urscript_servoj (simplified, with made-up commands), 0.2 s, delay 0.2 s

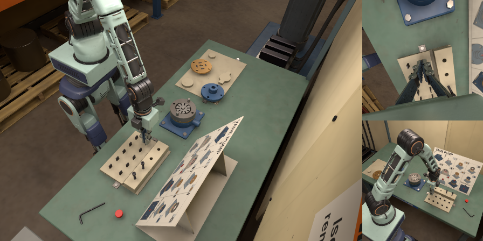R joints 27 34 6 120 -7 25 -105, 413 -153 46, 0 0 -100, 100 -1 0, 3. Torso joints 439. Base. Camera 809 -616 924, -29 55 -78, 86 51 4
servoj([0.4684, 0.5968, 0.0996, 2.1031, -0.1214, 0.4436, -1.8343])
rq_move(250)
set_torso([0.439])
set_base([0.000, 0.000, 0.0000])

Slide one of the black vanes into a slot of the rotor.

servoj([0.3844, 0.4637, 0.1112, 2.1027, -0.0883, 0.5812, -1.7121])
rq_move(255)
set_base([0.000, 0.000, -0.0001])
